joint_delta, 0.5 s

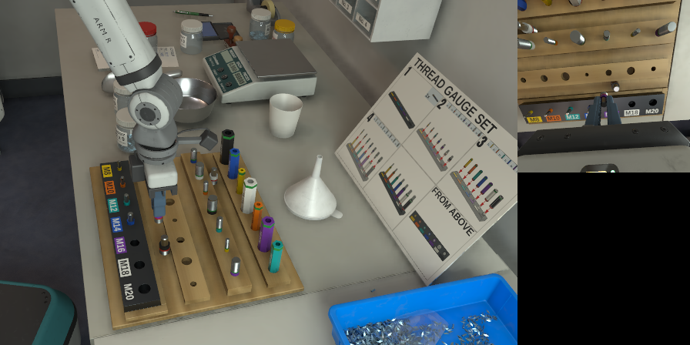R joints 6 38 114 1 28 -28, 541 -50 101, 0 1 -100, 37 -93 0, 10. Torso joints 518. Base. Camera 694 -756 782, 2 77 -63, 99 6 10

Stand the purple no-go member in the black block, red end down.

R543507558495437461491 B500500500
